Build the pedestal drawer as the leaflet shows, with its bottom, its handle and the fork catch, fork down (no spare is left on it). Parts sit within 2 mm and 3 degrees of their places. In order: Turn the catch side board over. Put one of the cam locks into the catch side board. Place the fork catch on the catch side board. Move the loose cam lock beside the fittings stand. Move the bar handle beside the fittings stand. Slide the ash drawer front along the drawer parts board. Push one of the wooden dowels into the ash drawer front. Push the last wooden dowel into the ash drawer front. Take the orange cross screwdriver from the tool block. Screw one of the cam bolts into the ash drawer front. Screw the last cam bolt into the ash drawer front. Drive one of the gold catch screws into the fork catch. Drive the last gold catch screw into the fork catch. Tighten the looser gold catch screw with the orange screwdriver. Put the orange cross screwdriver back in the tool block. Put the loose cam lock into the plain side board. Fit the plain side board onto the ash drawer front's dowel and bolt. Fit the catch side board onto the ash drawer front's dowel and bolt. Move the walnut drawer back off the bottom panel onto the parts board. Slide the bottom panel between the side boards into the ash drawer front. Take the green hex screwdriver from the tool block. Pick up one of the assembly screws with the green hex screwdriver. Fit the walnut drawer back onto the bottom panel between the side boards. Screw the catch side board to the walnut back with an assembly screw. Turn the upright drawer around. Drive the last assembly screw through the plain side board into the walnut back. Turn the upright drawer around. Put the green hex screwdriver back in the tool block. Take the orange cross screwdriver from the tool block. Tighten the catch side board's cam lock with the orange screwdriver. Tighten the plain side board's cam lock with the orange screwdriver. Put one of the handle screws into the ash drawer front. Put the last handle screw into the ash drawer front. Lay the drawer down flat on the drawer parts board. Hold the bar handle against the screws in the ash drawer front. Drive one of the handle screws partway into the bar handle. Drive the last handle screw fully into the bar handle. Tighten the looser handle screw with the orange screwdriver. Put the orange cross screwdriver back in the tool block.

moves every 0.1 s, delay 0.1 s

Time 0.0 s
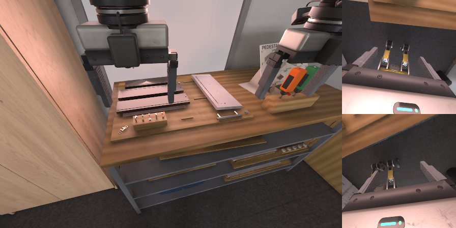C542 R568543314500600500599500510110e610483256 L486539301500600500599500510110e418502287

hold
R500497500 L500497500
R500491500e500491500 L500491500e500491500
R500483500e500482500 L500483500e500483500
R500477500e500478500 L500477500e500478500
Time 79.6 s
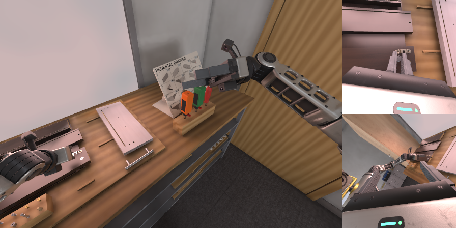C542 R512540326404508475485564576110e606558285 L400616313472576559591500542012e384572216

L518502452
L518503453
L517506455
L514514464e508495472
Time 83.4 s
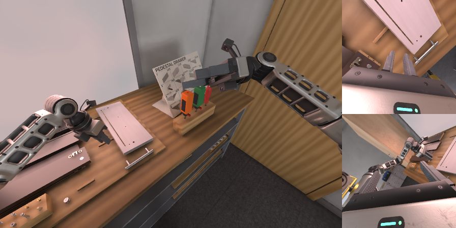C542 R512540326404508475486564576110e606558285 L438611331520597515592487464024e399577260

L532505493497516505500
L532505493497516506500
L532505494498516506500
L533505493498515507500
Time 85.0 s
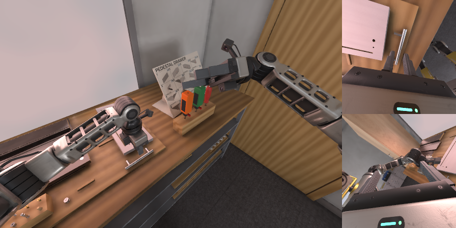C542 R512540326404508475486564576110e606558285 L469616324500600500565500424024e417576276

L500521498
L499526497
L499525498
L500520499
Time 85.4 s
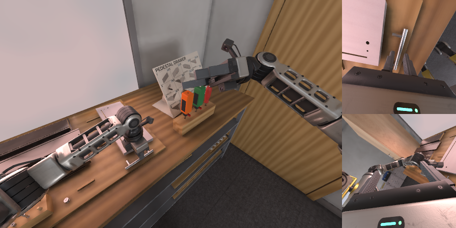C542 R512540326404508475486564576110e606558285 L468626323500600500565500424024e417579274

L501513500500499499500
L500507499
L500503500500500500500
hold
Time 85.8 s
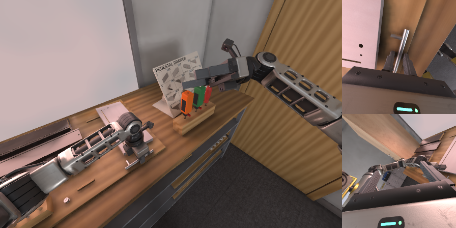C542 R512540326404508475486564576110e606558285 L468631323500600500566500425024e418581272

hold
L500500500500500500476
hold
hold
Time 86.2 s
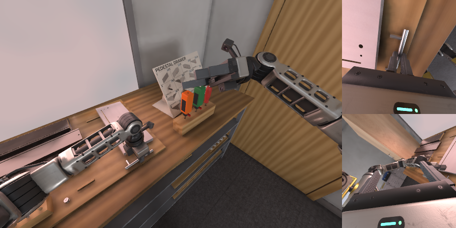C542 R512540326404508475486564576110e606558285 L469631323500600500566500425011e418581272

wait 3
L500492499
L500482500
L500468501501500499500
L501459501502500497500
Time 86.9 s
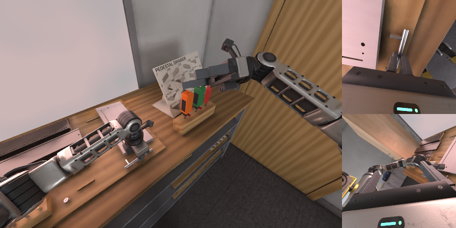C542 R512540326404508475486564576110e606558285 L469626323500600500566500424011e417579273

L502458501505501494500
L502461502508501491500
L502462503511501488500
L503464503512501487500
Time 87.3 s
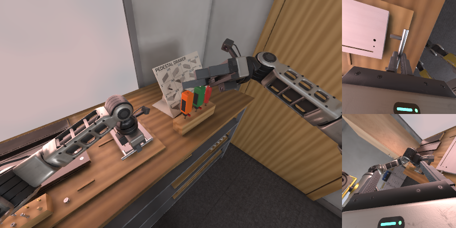C542 R512540326404508475485564576110e606558285 L469610324509599508565500424011e413577273

L504465503512501487500
L504464503512501486500
L504464503512502486500
L503463503513502486500
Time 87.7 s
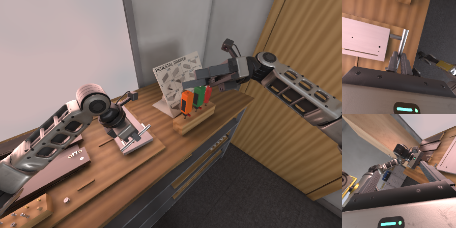C542 R512540326404508475485564576110e606558285 L471594325529592525564501423011e406576269

L503463503512501486500
L503463503512501486500
L503463502513501487500
L503463502513501487500
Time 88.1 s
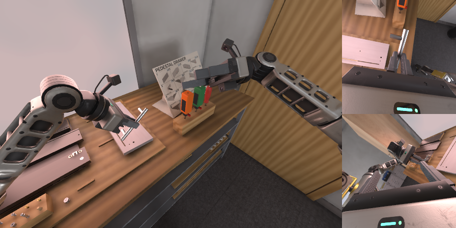C542 R512540326404508475485564576110e606558285 L472575326550575543562503422011e401576263

L502463503513500488500
L502463503514499488500
L502462502515498489500
L501462502515498489500
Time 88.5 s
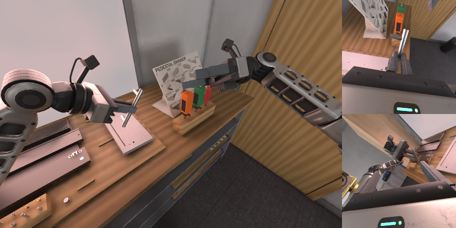C542 R512540326404508475485564576110e606558285 L473561327561557555563507423011e399577261

L501462502515498489500
L501463502515498489500
L500462502515498490500
L500462502515498490500
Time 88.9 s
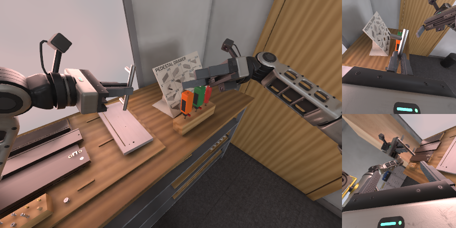C542 R512540326404508475485564576110e606558285 L474544328566533567567513427011e400579259

L501462501515498489500e512510502
L500462501515498489500
L500461501516497489500
L500461500516497489500
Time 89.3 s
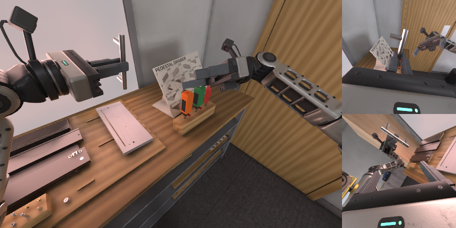C542 R512540326404508475486564576110e606558285 L473525329567502574573519434011e406583260

L498463499515498490500
L496466498515497490500
L490474494514496490500
L483483488514495490500
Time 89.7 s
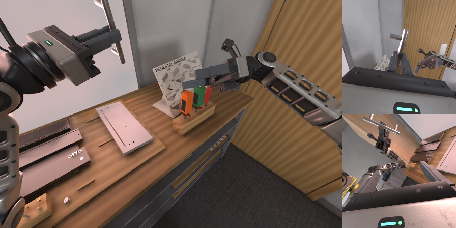C542 R512540326404508475486564576110e606558285 L473511328563478575578521441011e410585262

L476490483514494490500
L472494481514494489500
L471496480514493489500
L471497480514493490500
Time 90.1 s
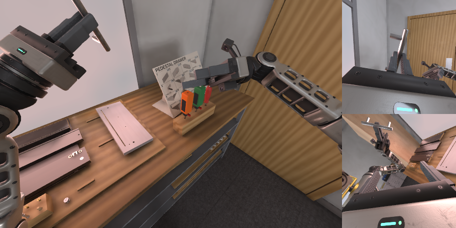C542 R512540326404508475485564576110e606558285 L463506322551453572585520452011e413593251

L471496479514493490500
L471496479514494490500
L471496478515494490500
L470497478515494489500
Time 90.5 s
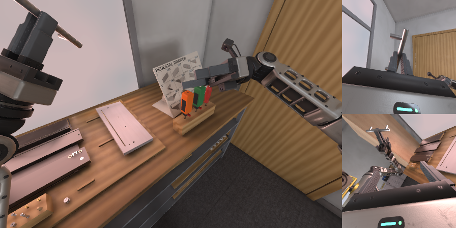C542 R512540326404508475485564576110e606558285 L450504312535432564592515465011e412597235

L470497479514493489500
L470497479513493489500e500500480
L470497479513493489500e504501484
L470498478512493488500e511505488
